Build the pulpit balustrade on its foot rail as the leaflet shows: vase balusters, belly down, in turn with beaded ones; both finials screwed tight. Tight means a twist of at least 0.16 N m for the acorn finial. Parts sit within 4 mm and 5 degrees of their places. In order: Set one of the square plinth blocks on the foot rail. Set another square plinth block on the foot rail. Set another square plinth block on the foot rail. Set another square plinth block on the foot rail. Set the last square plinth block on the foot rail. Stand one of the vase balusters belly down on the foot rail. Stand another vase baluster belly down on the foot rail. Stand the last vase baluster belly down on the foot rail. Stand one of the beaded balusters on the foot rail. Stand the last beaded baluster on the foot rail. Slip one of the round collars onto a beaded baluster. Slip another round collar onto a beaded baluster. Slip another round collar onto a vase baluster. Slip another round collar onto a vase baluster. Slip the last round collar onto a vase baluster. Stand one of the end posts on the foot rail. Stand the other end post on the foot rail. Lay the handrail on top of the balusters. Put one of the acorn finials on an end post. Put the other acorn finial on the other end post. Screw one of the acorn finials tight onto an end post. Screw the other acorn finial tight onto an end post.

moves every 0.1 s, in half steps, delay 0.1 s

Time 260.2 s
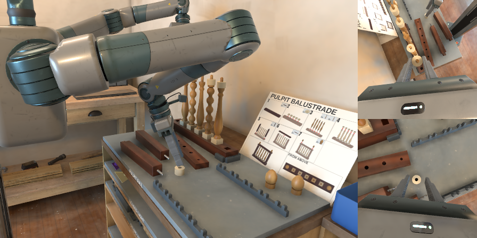C519 R504613467537593499500500400054e531507418 L509538574509592463403499475035e420495583

hold
hold
hold
hold
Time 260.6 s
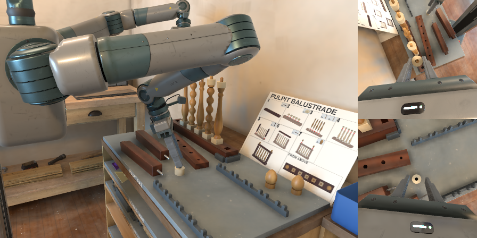C519 R503614467537593499500500400054e531508418 L510542575510593464403500474035e420497584

hold
R501516498 L498502493
R502534501e508548497 L498506493
R502548501e512574492 L498518493
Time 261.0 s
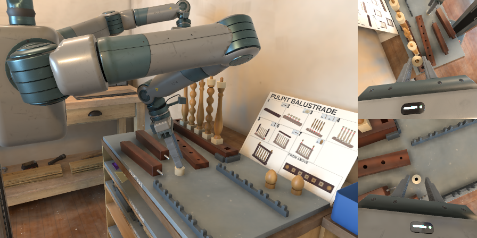C519 R504614467537593500500500400054e532509418 L510542575510593464403500475035e420497584

R501546498e509568492 L500530494499500502500
R500530497e507546492 L500540494
Re503518497 L498544496
R498502499 L497542497
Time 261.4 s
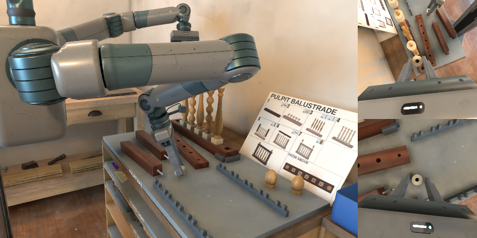C519 R504622468537593499500499400054e533520417 L510547574509593464403500475035e420499584

R498498499501500498500 L497536497
L497522497
L500510497
hold
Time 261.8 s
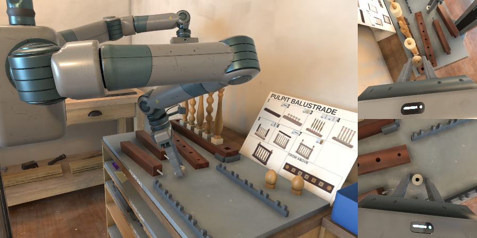C519 R504623468538593500500500400054e533520417 L510554574509593463403500475035e419502586

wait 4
L497500497
R500498500
hold
hold
hold
R498500499500500500468 L497500497500500500512
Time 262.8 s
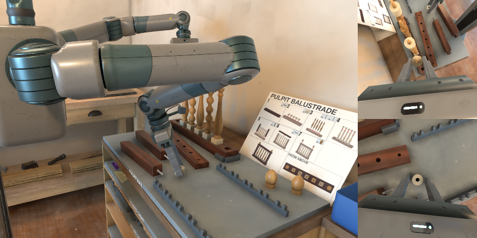C519 R504623468538593500500500400054e533520417 L510554574510593463403500474035e419503586

hold
hold
hold
L498496496
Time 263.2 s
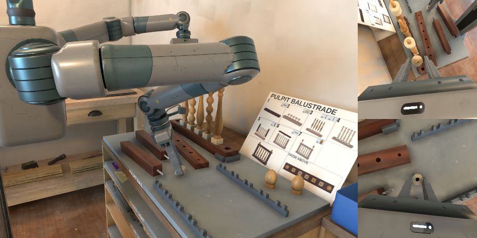C519 R504623468538593500500500400033e533520417 L510555574509593463403500474047e419503586

hold
hold
R500498497
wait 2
R498474499 L498474496
R500448500 L497448497
R502412510e495432488 L493416496500494500500
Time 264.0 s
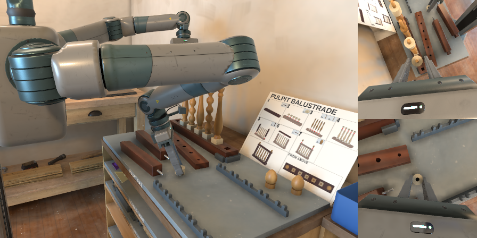C519 R504622468538593500500500400033e533520417 L510554574509593463403500475047e419503586

R506394521e489416491 L484406497502488501500e495452485
R512384542e483410501 L470422498502478501500
R516386558e481416507 L457452500503470503513
R518390571e478428516 L448484502503462503500
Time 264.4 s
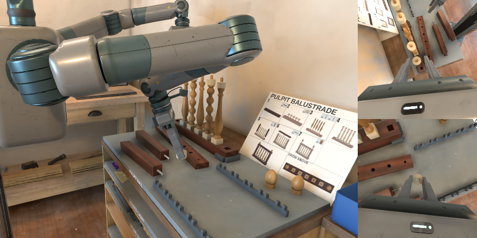C519 R505606472538593500500500400033e532506416 L508540574511593464405500468047e417495585

R521394576e477434517 L444504504503458503500
R523396581e476444524 L442512503502456504500
R523398581e474448527 L441514502502456504500
R525400582e473452532 L441518502502454504500
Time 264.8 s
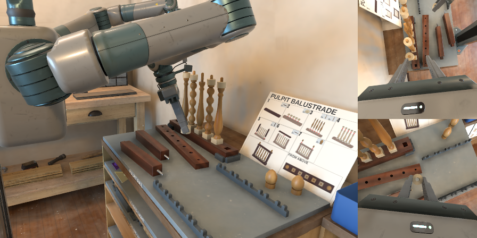C519 R509587485537593499500499400033e527494419 L499539575518594470415499447060e403493590

R525400582 L439520500500454503500
R526402583 L438526502502454504500
R526404586 L438530502502456504500
R528408590 L439536503502456504500
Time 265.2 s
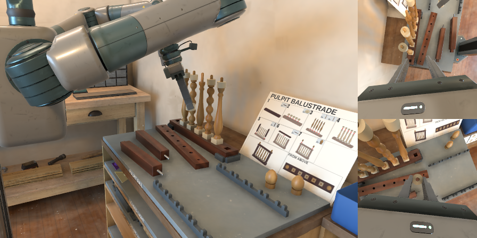C519 R512572498537593499500499400033e522486425 L490542575523594476431498428060e388493594

R530410591 L441540504502456504500
R528414593 L439542503502454504500
R530414594 L439548503502454504500
R530416597 L438552502502454504500
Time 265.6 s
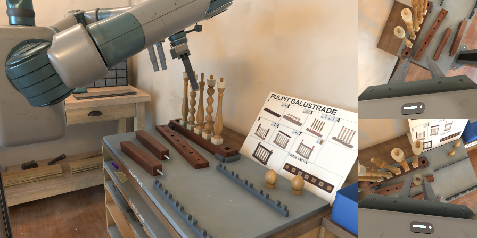C519 R518555516537593499500499400033e515482435 L478550577526595485456498410060e376496596

R531420598 L438554502502456504500e445518506
R530428597 L438556502502456504500
R528438593503498497500 L439560503502456504500
R524466576 L441572502502456504500
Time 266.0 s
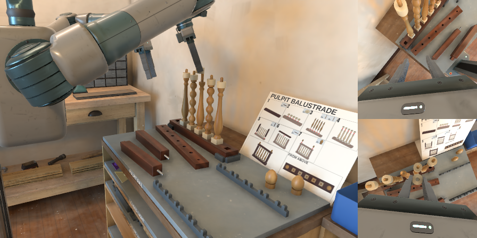C519 R523541533536593499500499400033e506480449 L467559578527596493482498402060e365500597

R519494558 L446582501503462503500
R513522535 L462578499503472503500
R508534518 L479562497
R505528504 L491538498
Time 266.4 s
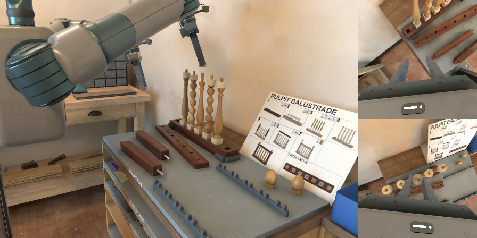C519 R526538545537593499500499400033e498484460 L458573578527596501506499400060e358506598

R501516498
L498502496500500500500
hold
hold
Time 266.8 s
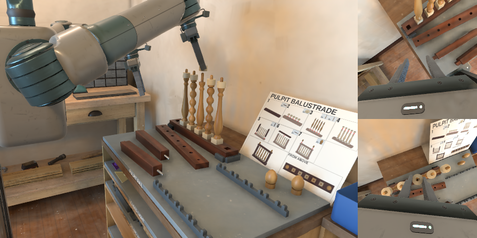C519 R527542546538593500500500400033e498485461 L457578578526597502508500400060e358508599

hold
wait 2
R498498496 L500498497
R497498495 L500498497
L501498498
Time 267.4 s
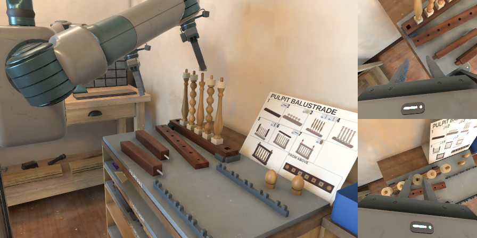C519 R527542547538593500500500400033e498486461 L457578578526597502508500400060e358508599

hold
hold
hold
hold
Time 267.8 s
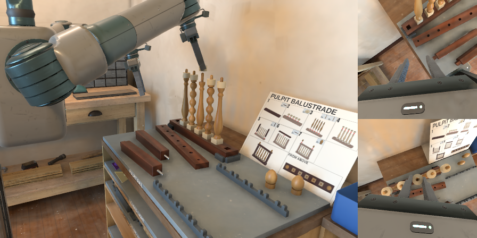C519 R527542546538593500500500400033e498485461 L458578579526597502508500400060e358508599

R498502493
R498508493
R498520493
R498530496
R498538496
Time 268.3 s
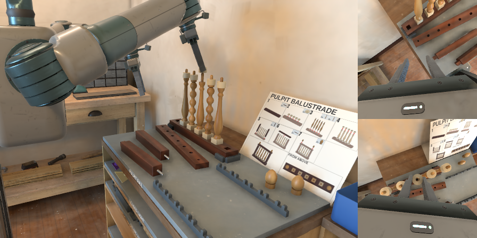C519 R526544546538593500500500400033e499486460 L457578578526597502508500400060e358508599

R498542496
R498542496
R498538496
R498524496
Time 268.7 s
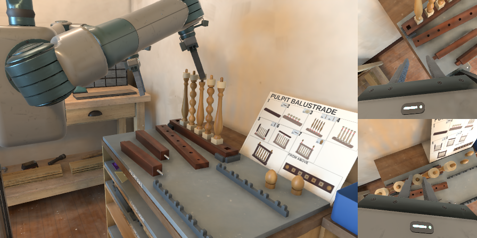C519 R526552546538593500500500400033e501489460 L457578579526597502508500400060e358508599

hold
hold
hold
R500500497500500500514
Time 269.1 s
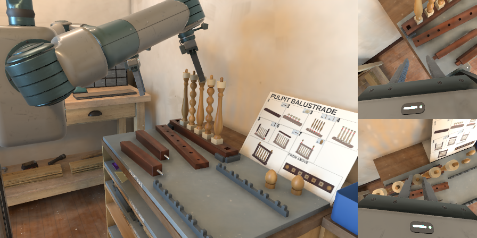C519 R526554546538593500500500400033e502491460 L457578578526597502508500400060e358508599

hold
hold
hold
R498482496 L499500486502502504500e516490500
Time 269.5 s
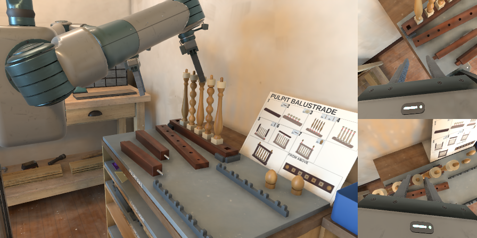C519 R527554546538593500500500400047e502491460 L458578579526597502508500400060e358508599

R497458495 L499506465505508510500e538478499
R499430489 L500512439508518518500e568468498
R501414477502496501500 L499520415512526523500e599462493
R505416457500492503500 L501524401513530527500e622456487
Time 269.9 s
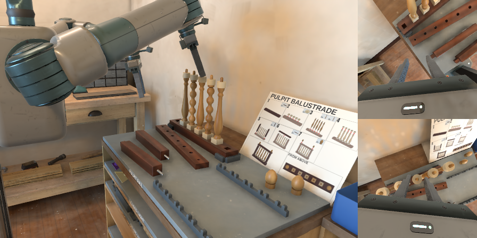C519 R526549546538593500501500400047e501488460 L458579574521598503504502400060e363505599

R510438430499484502500 L502526393515532531500
R515466402497480503514 L500526392515534531500
R518490381497474503500 L500526392515534531500
R520506369499472504500 L500526392515534531500e658470446
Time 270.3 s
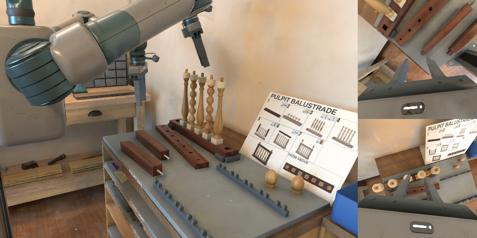C519 R529537534537593503510499401061e506480449 L458585555503599510481510402060e386497596

R520512364499470504500e570496354 L501524395515532531500e662474431
R518516363498470506500 L499524394514532533500e663482421
R517516361498470506500 L501522395514534533500e661494411
R515522363496470505500 L501524395515534531500e657502400
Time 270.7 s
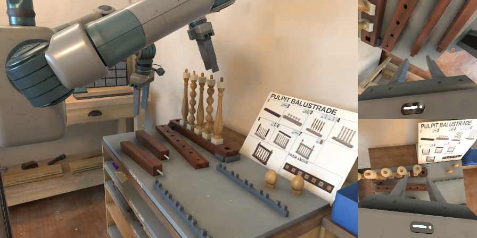C519 R533539511534594509528499404061e519478423 L459589537487597520460513409060e414492585

R517526364496470505500 L502524396515534531500e651510389
R518530365496470505500 L502522396515532531500e643516377
R518532365498472506500 L503522395514532530500
R517536367498472506500 L502522396514534530500
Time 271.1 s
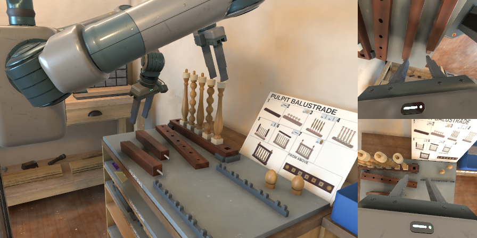C519 R536544488530594513545498411061e526482398 L460593519473591533440511421060e440492567

R516540368496472505500 L504522398514534530500
R516544371496472505500 L503530402514532530500
R516548374496472505500 L502540412513528527500
R515550376497472503500e483560367 L501552432510522522500
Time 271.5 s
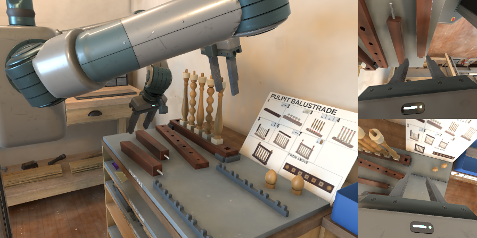C519 R540551465525595517559499420061e529491372 L461598501465582546424504435060e461499543

R513552377497472503500e473558369 L500556457507516514500
R513552377497472503500e465558375 L499546480
R514552380497472503500 L498528493
R513558384497474503500
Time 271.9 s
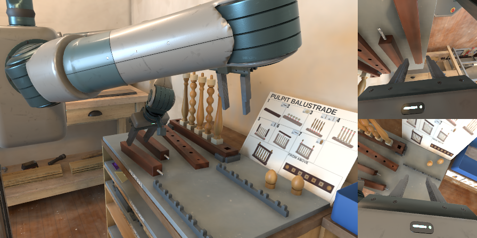C519 R544561443520596520572499431061e525501349 L462607494462576552419500442060e470509529

R512570394497478503500 L497502500
R509572416497482503500
R504568446
R501550474499494502500
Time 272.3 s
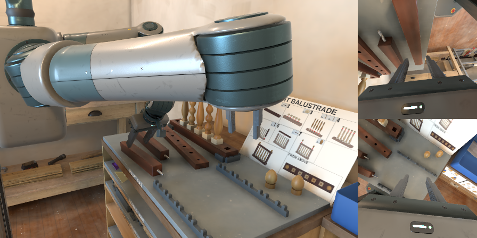C519 R546573426516596521581500441061e517512330 L462608494463577552419500442060e470510528

hold
hold
R497500500
R497498500
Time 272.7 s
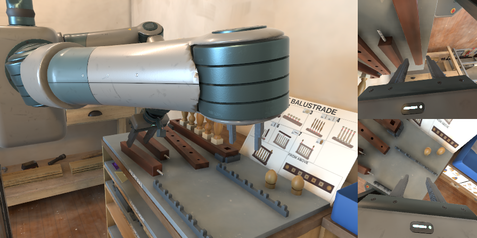C519 R547578424515597521582500443061e516516327 L462608494463577552419500442060e470510528

hold
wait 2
R496496505 L496498505
R496496507
L496500505
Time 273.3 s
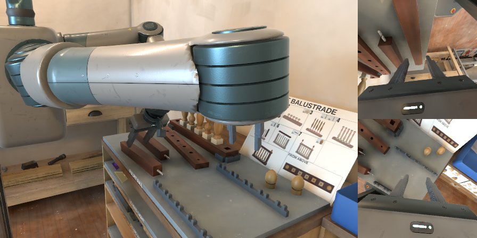C519 R547578424515597521582500443061e516516328 L462608494463577552419500442060e470510528

hold
L496500502
hold
hold
L496516502
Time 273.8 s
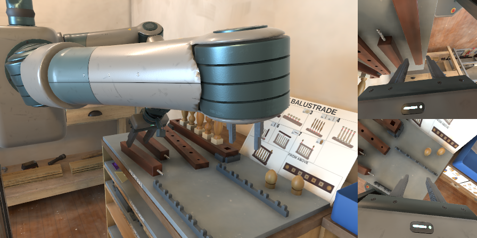C519 R547578425515597521582500443061e516515328 L461608494463577552419500442060e470510529

L496534502
L496550502
L496556502
L496554502
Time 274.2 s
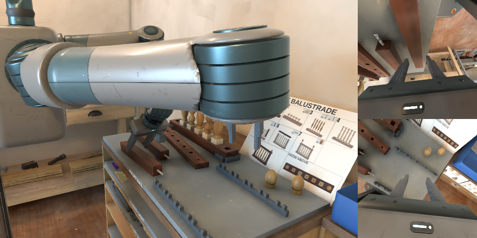C519 R547578425515597521582500443061e516515328 L461614495463577552419500442060e471514528

L497546500
L497528500
L497514500
hold
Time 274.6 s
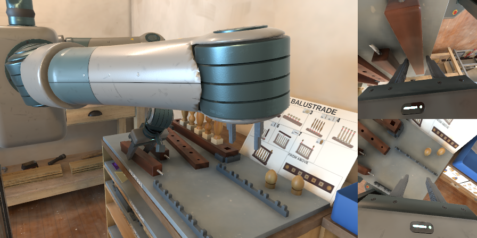C519 R547578425515597521582500443061e516515328 L461621495463577552419500442060e472520527

L497500500500500500466
hold
hold
hold
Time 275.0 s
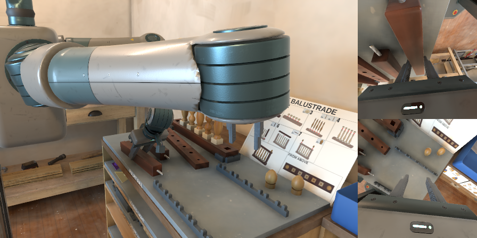C519 R547578425515597521582500443061e516515328 L461621495463577552419500442040e472521527

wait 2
L497472500
L499442502e493452508
L506406500498496493500e487424512
L514386499498492487500e478404523
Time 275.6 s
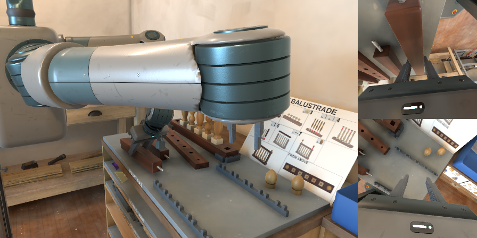C519 R547578425515597521582500443061e516515328 L461616495463577552419500442040e471518528

L528394492495486478500
L539416491495482469500
L548440491493478462500
L552452492494476458500
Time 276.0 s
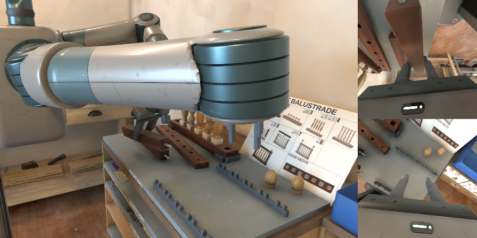C519 R547578425515597521582500443061e516515328 L467600493470583547425510435040e467502532

L553456490494476458500
L553458490494478458500
L553458490493478459500
L553458490491478458500
